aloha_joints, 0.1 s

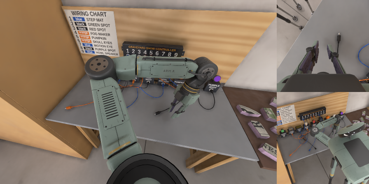R joints -40 104 83 120 -113 -103 152, 568 -101 98, -16 21 -96, 80 60 0, 26. Torso joints 621. Base. Head 11 46. Camera 235 15 552, 69 13 -71, 19 -98 0
[-0.698, 1.819, 1.447, 2.091, -1.974, -1.791, 2.647, 0.22, 0.621, 0.000, 0.000, 0.000, 0.193, 0.795]

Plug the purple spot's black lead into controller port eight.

[-0.697, 1.819, 1.447, 2.091, -1.975, -1.791, 2.645, 0.22, 0.621, 0.023, 0.031, 0.001, 0.192, 0.795]
